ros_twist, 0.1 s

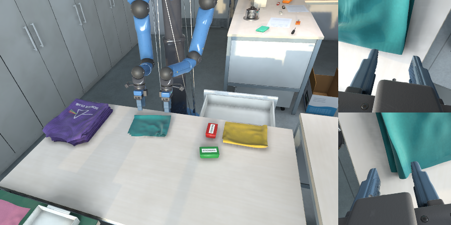R 458 -285 878, 19 -7 -98, 93 -30 20, 50. L 510 -123 877, 20 -6 -98, -93 30 -21, 50. Base. Camera 1588 -155 1713, -78 3 -63, 10 99 -8

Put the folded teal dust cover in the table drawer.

right_twist: {linear: {x: 0.008, y: -0.007, z: -0.007}, angular: {x: 0.00, y: 0.00, z: 0.05}}
right_gripper: {position: 0.050}
left_twist: {linear: {x: 0.001, y: -0.005, z: -0.006}, angular: {x: 0.00, y: 0.05, z: 0.00}}
left_gripper: {position: 0.050}
cmd_vel: {linear: {x: 0.000, y: 0.000}, angular: {z: 0.00}}
